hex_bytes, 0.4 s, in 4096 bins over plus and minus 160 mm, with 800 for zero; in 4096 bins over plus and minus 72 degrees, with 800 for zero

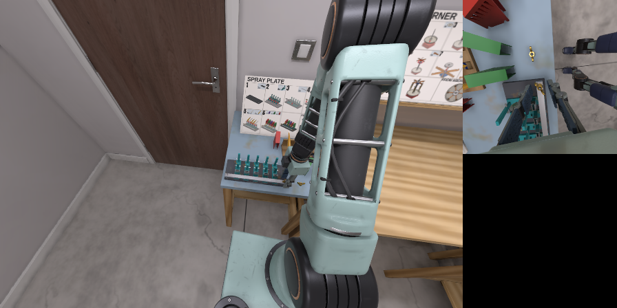R 242 692 360, -1 100 0, 2 0 -100, 39. Base. Camera 741, 0 81 59, 100 0 0

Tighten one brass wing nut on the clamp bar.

8008068047F5805258B83800800800
